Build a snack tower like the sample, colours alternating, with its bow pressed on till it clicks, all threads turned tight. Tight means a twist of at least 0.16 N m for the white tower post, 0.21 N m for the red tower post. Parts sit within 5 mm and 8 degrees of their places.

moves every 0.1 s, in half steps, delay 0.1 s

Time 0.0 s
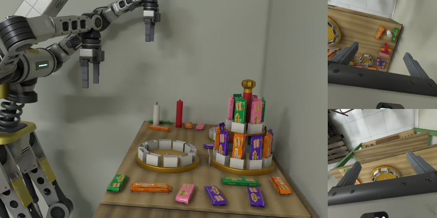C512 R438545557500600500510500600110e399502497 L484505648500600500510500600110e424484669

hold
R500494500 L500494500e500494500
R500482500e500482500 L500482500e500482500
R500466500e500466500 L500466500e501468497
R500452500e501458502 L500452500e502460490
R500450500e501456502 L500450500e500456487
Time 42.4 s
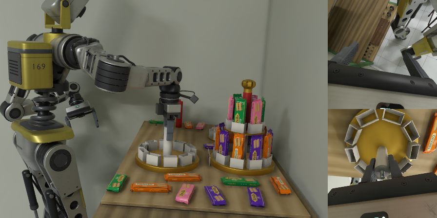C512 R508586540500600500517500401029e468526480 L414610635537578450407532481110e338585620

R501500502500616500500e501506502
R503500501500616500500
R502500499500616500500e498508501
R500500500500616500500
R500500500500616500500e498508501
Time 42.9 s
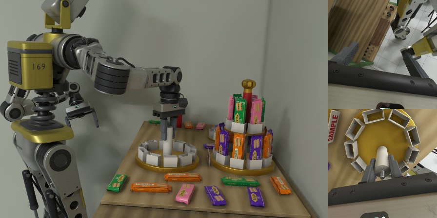C512 R508586540500600500420500440029e468528480 L414609635537578450407532481110e338585620

R500500500500616500500
R500500500500590500500e498508501
R500500500500544500500
hold
hold
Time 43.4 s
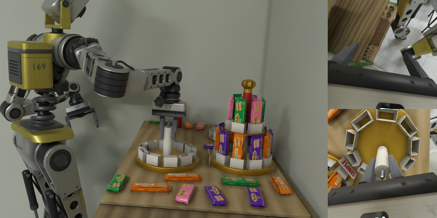C512 R508586540500600500402500520029e468529480 L414609635537578450407532481110e338585620

R500500500500500500510
R500500500500500500507
R500500500500492500500
R500500500500450500500
R500500500500408500500e503496501
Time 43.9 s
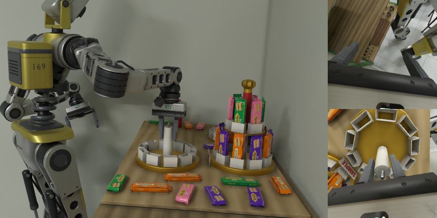C512 R508586540500600500402500519036e468529480 L414610635537578450407532481110e338585620

R500500500500388500500
R500500500500384500500e503494501
R500500500500384500500
R500500500500384500500e499496498
R500500500500384500500
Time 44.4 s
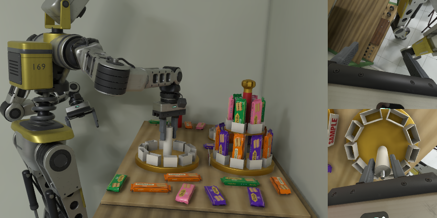C512 R508586540500600500431500428036e468527480 L414609635537578450407532481110e338585620

R500500500500384500500e499498498
R500500500500384500500
R500500500500384500500
R500500500500384500500e499498498
R500500500500384500500
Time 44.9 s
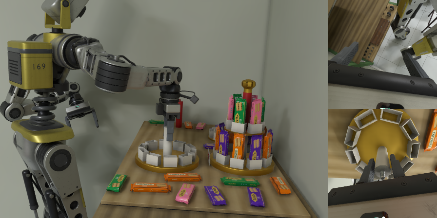C512 R508586540500600500533500405036e469525480 L414610635537578450407532481110e338585620

R500500500502386499500
R500500500500384500500e499494498
R500500500500384500500
R501500502500384500500e503496501
R500500500500384500500
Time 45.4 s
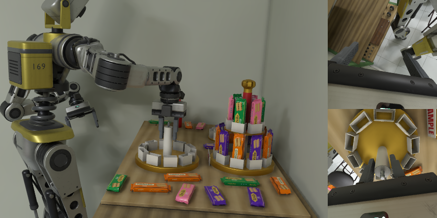C512 R508586540500600500599500486036e469524480 L414609635537578450407532481110e338585620

R500500500500384500500e500498500
R500500500500384500500
R500500500500384500500e500498500
R500500500498384501500
R500500500500386500500e504494503
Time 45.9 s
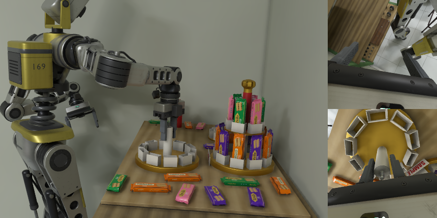C512 R508586540500600500558500582036e469523480 L414610635537578450407532481110e338585620

R500500500500386500500
R499500498500384500500e501498502
R500500500500384500500
R502500499500392500500e500498500
R500500500500432500500
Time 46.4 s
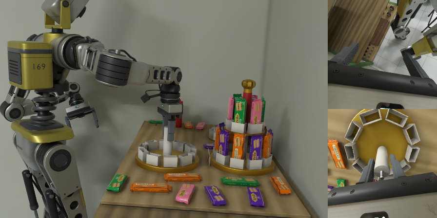C512 R508586540500600500454500589036e469521480 L414610635537578450407532481110e338585620

R500500500500476500500
hold
hold
R500500500500500500490
hold
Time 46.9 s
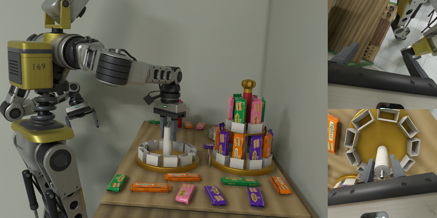C512 R508586540500600500430500571036e469521480 L414610635537578450407532481110e338585620

hold
hold
R500500500500510500500
R500500500500550500496
R500500500500592500500e501504502
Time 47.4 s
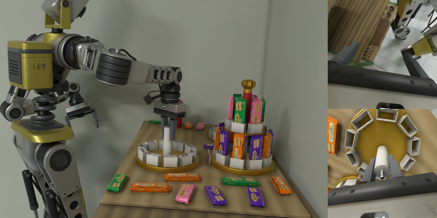C512 R508586540500600500435500576029e469521480 L414610635537578450407532481110e338585620

R500502500500610500500
R500502500500616500500e497510499
R500502500500616500500
R500502500500616500500
R498502501500616500500e501504502
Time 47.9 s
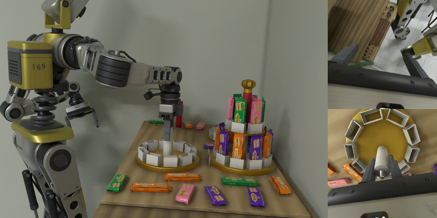C512 R508586540500600500534500594029e469523480 L414609635537578450407532481110e338585620

R498502501500616500500
R499502503500616500500e500508500
R501502502500616500500
R501502502500616500500e500506500
R501502502500616500500
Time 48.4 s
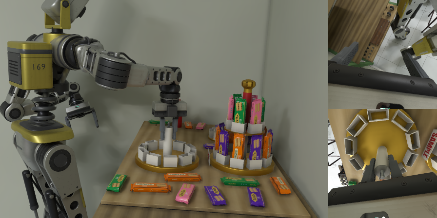C512 R508586539500600500599500513029e469524480 L414610635537578450407532481110e338585620

R501502502500616500500e501508502
R501502502500616500500
R501502502502616499500
R501502502500616500500e501506502
R501502502500616500500
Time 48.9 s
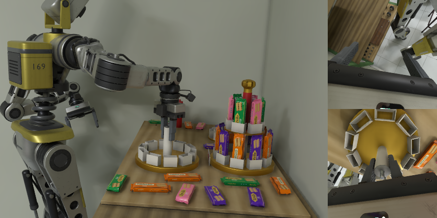C512 R508586539500600500557500418029e469525480 L414610635537578450407532481110e338585620

R503502501502616499500e499508503
R503502501500616500500
R503502501499616498500e497512499
R503502501499616498500
R503502501500616500500
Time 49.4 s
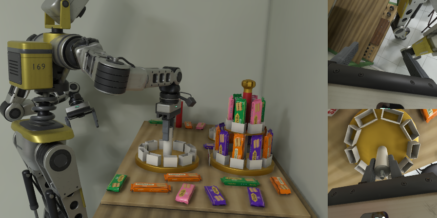C512 R508586540500600500453500412029e468527480 L414610635537578450407532481110e338585620

R502502499500616500500e498506501
R502502499499616498500
R502502499500616500500e498510501
R502502499500608500500
R502502499500568500500
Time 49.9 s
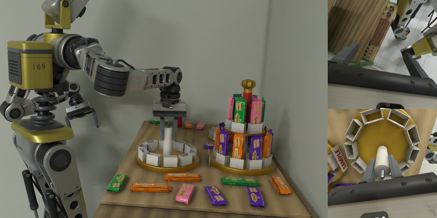C512 R508586540500600500400500501029e468529480 L414610635537578450407532481110e338585620

R500502500500524500500
hold
hold
R500502500500500500510
R500502500500500500507
hold
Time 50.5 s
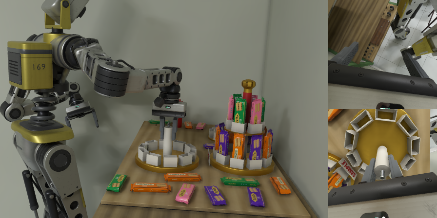C512 R508586540500600500402500521029e468529480 L414610635537578450407532481110e338585620

R500500500
R500498500500492500500
R500500500500452500500e501502502
R500500500500408500500
R500500500500388500500e499496498
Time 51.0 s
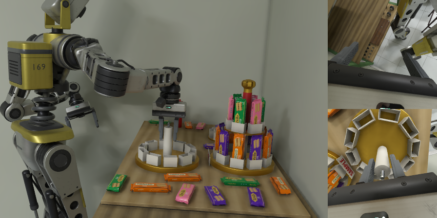C512 R508586540500600500400500506036e468529480 L414609635537578450407532481110e338585620

R500500500500384500500
R502500499500384500500e502492499
R500500500500384500500
R500500500500384500500e499498498
R500500500500384500500
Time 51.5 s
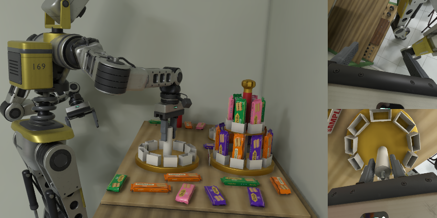C512 R508586540500600500448500415036e469526480 L414610635537578450407532481110e338585620

R500500500500384500500e499498498
R500500500500384500500
R500500500502384499500
R500500500500384500500e499496498
R500500500500384500500
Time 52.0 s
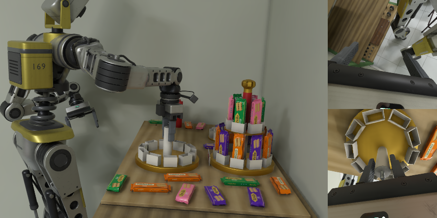C512 R508586540500600500552500415036e469525480 L414610635537578450407532481110e338585620

R500500500500384500500e499498498
R500500500500384500500
R500500500500384500500
R500500500500384500500e500496500
R500500500500384500500
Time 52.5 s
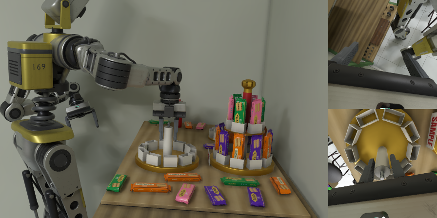C512 R508586540500600500600500508036e469523480 L414610635537578450407532481110e338585620

R500500500500384500500e500498500
R500500500500384500500
R500500500500384500500e500498500
R500500500500384500500
R500500500500384500500e504494503
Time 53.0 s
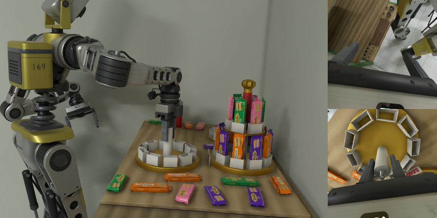C512 R508586540500600500538500592036e469523480 L414610635537578450407532481110e338585620

R500500500498384501500
R500500500500386500500e501502502
R500500500500392500500
R500500500500432500500
R500500500
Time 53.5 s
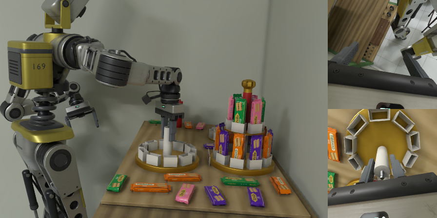C512 R508586540500600500437500578036e469522480 L414609635537578450407532481110e338585620

hold
R500500500500500500500
hold
R500500500500500500490
hold
hold
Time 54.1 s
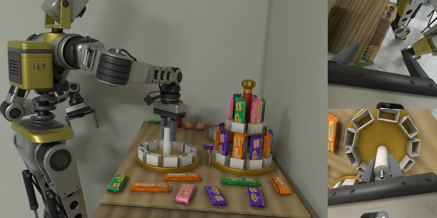C512 R508586540500600500429500571029e469521480 L414610635537578450407532481110e338585620

hold
R500500500500508500500
R500500500500548500496
R500500500500592500500e501504502
R500500500500612500500
R500500500500616500500e497508499
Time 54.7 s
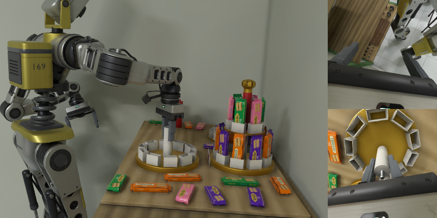C512 R508586540500600500459500591029e469521480 L414610635537578450407532481110e338585620

R500500500500616500500
R500500500500616500500e501504502
R498500501500616500500
R498500501500616500500e498510501
R499500503500616500500
